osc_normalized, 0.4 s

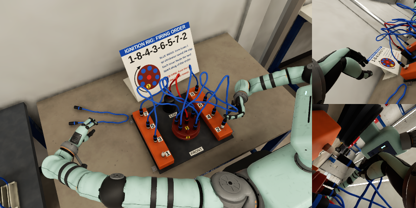R 360 -38 158, -1 100 3, -98 -1 18, 0, tips 12 32 105, 22 43 106, 4 43 106. L 524 513 240, 49 -57 -66, -40 52 -75, 22, tips 13 -22 105, 20 -57 105, 5 -57 105. Base. Camera 4 460 1052, 52 -22 -83, -43 -90 -3

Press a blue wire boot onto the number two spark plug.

[0.008, -0.016, -0.062, -0.002, 0.024, -0.008, 1.00, -0.003, -0.010, 0.010, 0.000, 0.000, 0.000, 0.000, 0.000, 0.000, -0.002, 0.000, 0.001, 0.000, 0.000, 0.000, 0.45, 0.000, 0.000, 0.000, 0.000, 0.000, 0.000, 0.000, 0.000, 0.000, 0.000, 0.000, 0.000]
